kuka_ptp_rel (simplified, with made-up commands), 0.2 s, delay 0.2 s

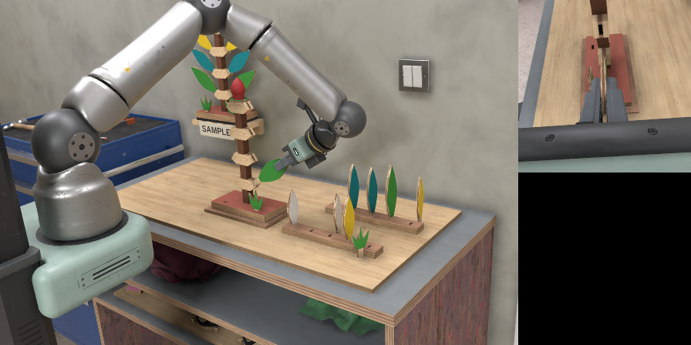R joints 4 55 -36 96 67 96 19, 516 -91 156, 0 82 -57, 100 0 0, 4. Torso joints 558. Base. Camera -467 -902 593, 70 63 -33, 65 -76 -8

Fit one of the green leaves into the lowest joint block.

PTP_REL {A1 -0.01, A2 -0.04, A3 -0.01, A4 0.05, A5 -0.01, A6 0.00, A7 -0.03}
GRIP(0.0)
